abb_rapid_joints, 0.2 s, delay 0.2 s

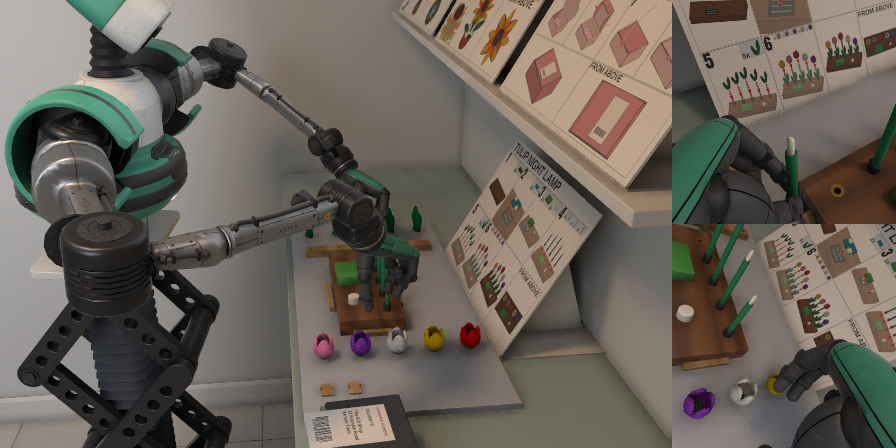R joints 75 67 -77 111 89 -52 -12, 472 -188 156, 0 0 -100, 62 79 0, 47, tips 15 16 125, 24 77 125, 6 78 126, -10 40 66, -21 39 59. L joints 98 79 -122 115 76 -17 48, 454 224 88, -2 -52 -85, -100 5 -1, 0, tips 15 -37 124, 17 -56 125, 6 -44 65, -10 -41 57, -22 -41 52. Torso joints 319. Base. Camera 456 -1187 723, -5 91 -40, 100 4 -2
T_ROB_R: MoveAbsJ [74.6,67.4,-77.0,110.9,89.0,-52.4,-11.8], vmax, fine, tool0;
T_ROB_R: g_MoveTo 47.1;
T_ROB_R: Set_thumb [15.3,15.7,124.6];
T_ROB_R: Set_index [24.2,77.4,125.5];
T_ROB_R: Set_middle [6.1,78.2,125.6];
T_ROB_R: Set_ring [-9.7,40.2,66.2];
T_ROB_R: Set_little [-21.1,38.9,59.3];
T_ROB_L: MoveAbsJ [97.6,79.2,-122.2,115.1,75.5,-17.2,48.5], vmax, fine, tool0;
T_ROB_L: g_MoveTo 0.0;
T_ROB_L: Set_thumb [15.4,-37.0,124.2];
T_ROB_L: Set_index [16.8,-55.7,125.1];
T_ROB_L: Set_middle [6.3,-43.9,65.4];
T_ROB_L: Set_ring [-9.8,-41.3,57.4];
T_ROB_L: Set_little [-21.6,-40.7,52.3];
Set_torso [318.9];
Set_base [0.0,0.0,0.0];

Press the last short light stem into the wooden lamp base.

T_ROB_R: MoveAbsJ [74.6,67.5,-77.0,110.9,89.0,-52.4,-11.7], vmax, fine, tool0;
T_ROB_R: g_MoveTo 47.2;
T_ROB_R: Set_thumb [16.0,15.3,124.5];
T_ROB_R: Set_index [24.4,77.0,125.4];
T_ROB_R: Set_middle [6.0,78.8,125.5];
T_ROB_R: Set_ring [-9.7,40.3,66.0];
T_ROB_R: Set_little [-21.0,39.6,58.5];
T_ROB_L: MoveAbsJ [92.3,72.8,-116.5,117.1,55.9,-20.0,72.0], vmax, fine, tool0;
T_ROB_L: Set_thumb [16.3,-47.5,120.1];
T_ROB_L: Set_index [18.3,-45.5,121.2];
T_ROB_L: Set_middle [6.3,-44.9,62.3];
T_ROB_L: Set_ring [-9.8,-42.1,56.1];
T_ROB_L: Set_little [-21.5,-41.4,50.7];
